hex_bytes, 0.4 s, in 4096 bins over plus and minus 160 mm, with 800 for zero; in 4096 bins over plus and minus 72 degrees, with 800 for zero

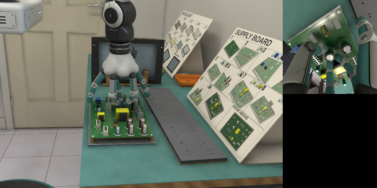R -40 322 769, 5 100 5, 26 3 -96, 24, tips 0 -21 146, 89 -29 145, 12 15 146, -12 16 145, -89 -29 145. Base. Camera 376, 2 36 93, 100 -7 0

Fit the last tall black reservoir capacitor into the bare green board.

7F77F963E7F67F3801B0A80075F8108D97AE77985E89D80778B89A81F72E7B9786800800800
